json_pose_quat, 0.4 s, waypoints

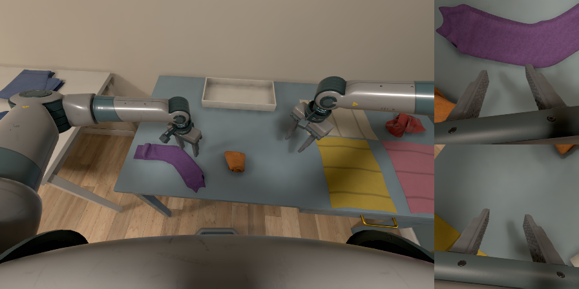R 503 -313 988, 1 0 -100, 84 55 1, 60. L 518 125 903, 1 0 -100, 49 87 1, 65. Base. Head 0 58. Camera 125 -1 1584, 53 0 -85, 0 -100 0
{"right": {"position": [0.503, -0.313, 0.988], "rotation": [0.002, 0.477, 0.879, 0.002], "gripper": 0.060}, "left": {"position": [0.518, 0.125, 0.903], "rotation": [0.002, 0.253, 0.967, 0.003], "gripper": 0.065}, "base": [0.000, 0.000, 0.000], "head": [0.000, 1.011]}

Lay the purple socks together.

{"right": {"position": [0.502, -0.313, 0.988]}, "left": {"position": [0.442, 0.111, 0.898], "rotation": [0.008, 0.359, 0.933, 0.019], "gripper": 0.057}, "head": [0.002, 1.011]}
